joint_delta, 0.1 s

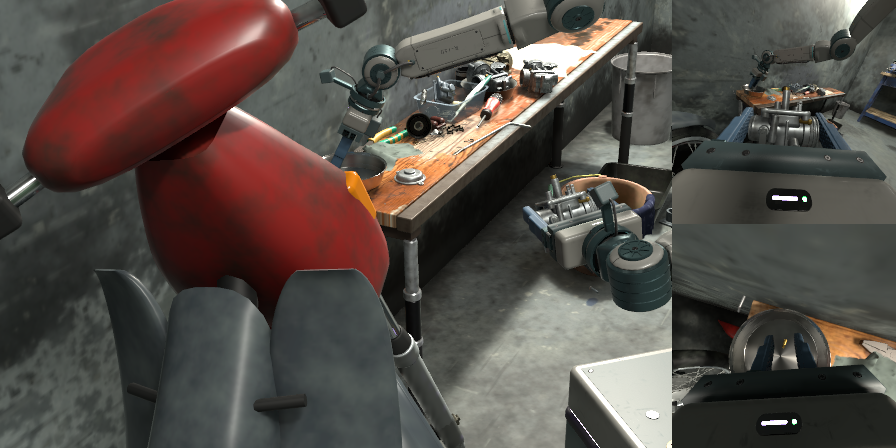R joints 13 32 55 -149 47 6, 572 -615 552, 41 -17 -90, -40 -92 -1, 28. L joints -8 -6 84 84 -89 84, 385 -19 684, 1 -100 0, -99 -1 14, 87. Torso joints 695. Camera 939 1084 1264, -18 -88 -44, -97 23 -5

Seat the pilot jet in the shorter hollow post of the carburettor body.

R505495486497492494500 L500500500501500500490
